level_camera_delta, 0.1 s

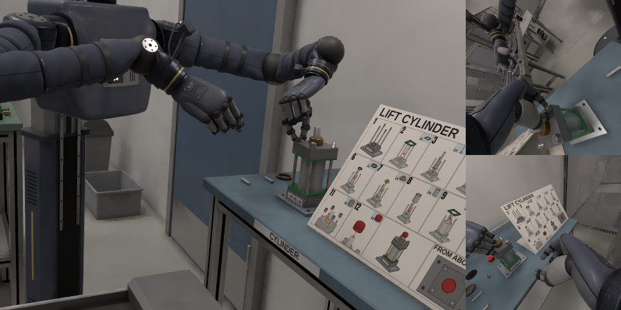R 16 222 1054, 48 71 52, 74 0 -68, 11, tips 15 28 124, 15 65 125, 6 43 74, -10 40 66, -21 39 59. L 175 260 1193, 18 94 -28, 85 0 52, 3, tips 15 -33 124, 16 -58 125, 7 -45 63, -10 -42 56, -22 -42 51. Base. Camera 427, 2 26 97, 100 -9 0

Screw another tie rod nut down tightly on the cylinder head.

R500500500500500500501t500500500i500500500m500500500l499500500 L500496500499453500503t500503500i499497500m500500500r500501500l501501501 B500500500
